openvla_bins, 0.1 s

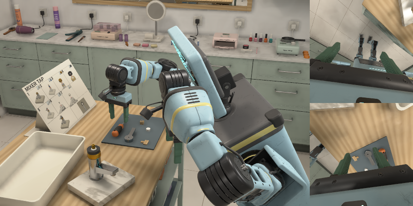R -156 64 1634, 1 90 44, -87 -21 44, 61. L 55 132 1107, 1 89 45, -16 -44 88, 110. Base. Camera 1825, -1 -90 -45

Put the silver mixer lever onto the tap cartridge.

133 132 145 127 122 126 140 128 128 128 128 128 128 255 128 128 128
